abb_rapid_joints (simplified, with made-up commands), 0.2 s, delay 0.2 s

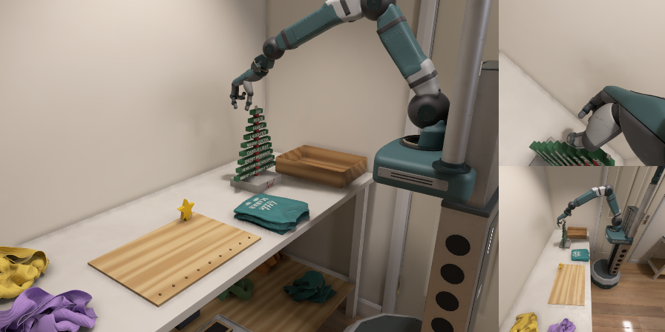R joints -9 25 94 24 7, 672 121 1084, 1 8 -100, 100 6 1, 20, tips 15 22 124, 15 71 125, 6 43 74. Torso joints 647. Base. Camera -277 1249 1371, 59 -73 -33, -78 -63 0
MoveAbsJ [-9.4,24.5,93.6,24.0,7.4], v10, fine, tool0;
g_MoveTo 20.2;
Set_thumb [15.1,22.0,124.4];
Set_index [15.3,71.0,125.5];
Set_middle [5.9,43.4,73.8];
Set_torso [647.0];
Set_base [0.0,0.0,0.0];

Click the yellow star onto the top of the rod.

MoveAbsJ [-16.9,30.9,96.6,13.1,13.4], v300, fine, tool0;
g_MoveTo 10.2;
Set_thumb [15.2,30.0,123.4];
Set_index [15.4,62.0,124.6];
Set_middle [5.9,43.2,73.3];
